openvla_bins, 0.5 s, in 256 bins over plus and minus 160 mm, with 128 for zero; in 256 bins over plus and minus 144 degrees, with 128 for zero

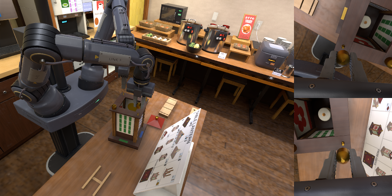R -37 31 725, -11 78 61, 96 25 -15, 23. L -122 -71 842, -11 78 61, -1 61 -79, 23. Base. Camera 772, 11 -78 -61

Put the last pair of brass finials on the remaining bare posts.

126 143 140 128 128 128 41 125 144 140 128 128 128 41 128 128 128
